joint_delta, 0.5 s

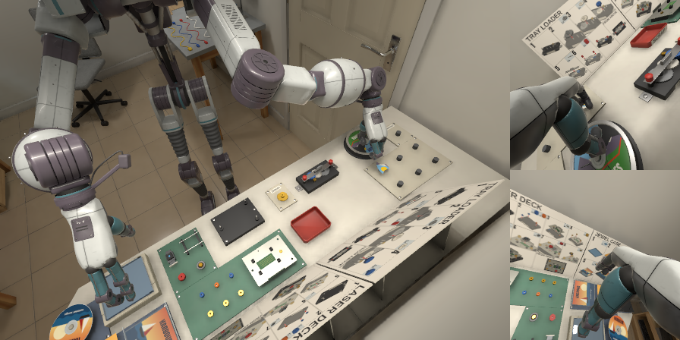R joints 59 20 -37 93 25 -93 35, 798 -92 293, 0 0 -100, 100 0 0, 119, tips 21 -14 152, 30 130 154, 6 130 155. L joints 83 5 115 97 -35 -83 -118, 480 673 44, 2 3 -100, -100 -2 -2, 28, tips 24 -25 134, 25 -92 135, 8 -54 92. Torso joints 569. Base. Camera 1064 196 849, -61 5 -79, 21 97 -11

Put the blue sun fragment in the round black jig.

R500500499498500500500500 L425579398258391297308501t500500500i500499500m500500500
